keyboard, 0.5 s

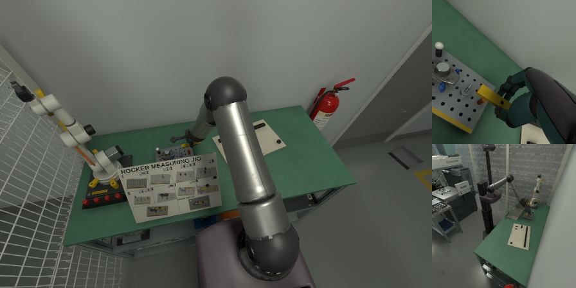R -137 790 602, -3 100 0, -32 -1 95, 15, tips 15 32 124, 24 62 125, 6 61 125, -10 42 56, -22 42 51. Base. Head -11 53. Camera 927, 0 80 60, 100 0 0

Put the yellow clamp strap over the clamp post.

> a51 f23 x15
